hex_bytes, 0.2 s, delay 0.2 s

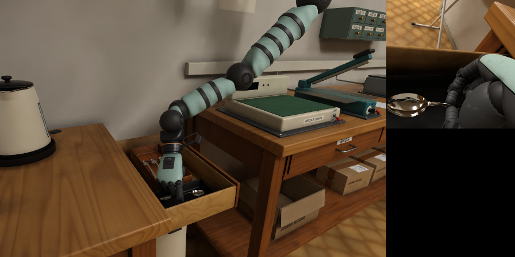R -21 458 624, 17 98 5, -11 7 -99, 0, tips 15 39 108, 21 54 109, 5 46 62, -12 43 55, -28 41 50. Base. Camera 1161, 1 35 94, 100 -4 0

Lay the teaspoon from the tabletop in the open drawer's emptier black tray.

7F18098748098067E2FFF800800800800800800800800800800800800800800800800800800
